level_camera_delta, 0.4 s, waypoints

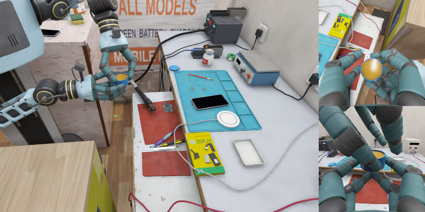R -115 388 517, 97 2 25, 25 0 -97, 44, tips 19 -28 130, 19 31 131, -19 7 131, -19 -6 131. L -107 346 507, 24 81 -53, -91 0 -42, 35, tips 19 26 131, 19 -26 131, -19 -29 132, -19 29 132. Camera 637, 3 68 73, 100 -4 0

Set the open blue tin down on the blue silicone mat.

R500500500500500500538t500481500i500518500m500534500r500466501 L500500500500500500501t500500500i500499500m500513497r500488497
